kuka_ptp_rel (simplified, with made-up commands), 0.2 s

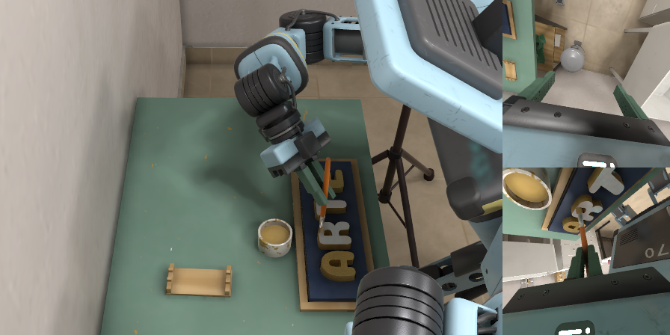R joints 107 29 -66 110 -60 82 127, 367 -3 132, -51 51 -69, -71 -70 1, 9. L joints 35 123 19 94 125 -105 14, 395 477 330, 0 0 -100, 0 100 0, 110. Torso joints 299. Base. Camera 525 749 1016, -3 -68 -73, -100 2 2

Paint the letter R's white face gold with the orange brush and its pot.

R: PTP_REL {A1 -0.24, A2 1.33, A3 0.34, A4 1.97, A5 0.30, A6 -0.27, A7 0.61}
R: GRIP(0.0)
L: PTP_REL {A1 0.07, A2 0.00, A3 0.00, A4 0.07, A5 0.01, A6 -0.02, A7 0.06}
